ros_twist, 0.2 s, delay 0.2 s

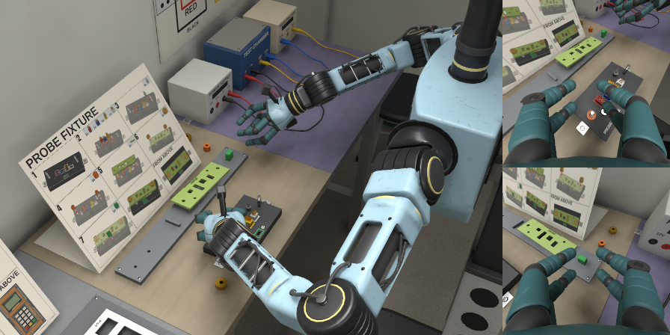R 550 -70 95, 70 45 -56, 54 -84 0, 27, tips 19 -21 131, 19 21 131, -19 23 131, -19 -24 131. L 440 236 103, 52 -61 -59, -76 -65 -1, 28, tips 19 22 131, 19 -22 131, -19 -22 131, -19 33 133. Base. Camera -65 999 1080, 36 -65 -67, -87 -49 0

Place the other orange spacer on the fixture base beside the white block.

right_twist: {linear: {x: 0.159, y: 0.027, z: -0.059}, angular: {x: 0.01, y: -0.05, z: -0.60}}
right_gripper: {position: 0.030}
right_thumb: {thumb_x: 0.000, thumb_y: 0.000, thumb_z: 0.000}
right_index: {index_x: 0.000, index_y: 0.000, index_z: 0.000}
right_middle: {middle_x: 0.000, middle_y: 0.000, middle_z: 0.000}
right_ring: {ring_x: 0.000, ring_y: 0.000, ring_z: 0.000}
left_twist: {linear: {x: 0.003, y: 0.002, z: 0.001}, angular: {x: 0.00, y: 0.00, z: 0.00}}
left_gripper: {position: 0.027}
left_thumb: {thumb_x: 0.000, thumb_y: 0.000, thumb_z: 0.000}
left_index: {index_x: 0.000, index_y: 0.000, index_z: 0.000}
left_middle: {middle_x: 0.000, middle_y: 0.000, middle_z: 0.000}
left_ring: {ring_x: 0.000, ring_y: -0.006, ring_z: -0.002}
cmd_vel: {linear: {x: 0.000, y: 0.000}, angular: {z: 0.00}}
